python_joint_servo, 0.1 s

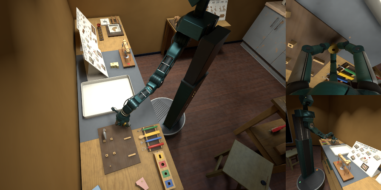R joints -96 47 53 -20 -64 -149, 52 601 855, 0 0 -100, -38 -93 0, 24, tips 0 -20 152, 18 10 152, -17 10 152. Torso joints 648. Base. Camera -311 870 1863, 36 -45 -82, -73 -68 6
arm.servo_j([-1.673, 0.823, 0.917, -0.344, -1.125, -2.599])
arm.gripper.move(0.024)
arm.move_thumb(0.000, -0.020, 0.152)
arm.move_index(0.018, 0.010, 0.152)
arm.move_middle(-0.017, 0.010, 0.152)
torso.move(0.648)
base.move(0.000, 0.000, 0.000)

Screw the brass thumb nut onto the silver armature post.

arm.servo_j([-1.673, 0.822, 0.908, -0.345, -1.116, -2.596])
arm.gripper.move(0.009)
arm.move_thumb(0.000, -0.013, 0.149)
arm.move_index(0.007, 0.005, 0.147)
arm.move_middle(-0.008, 0.005, 0.148)
torso.move(0.656)
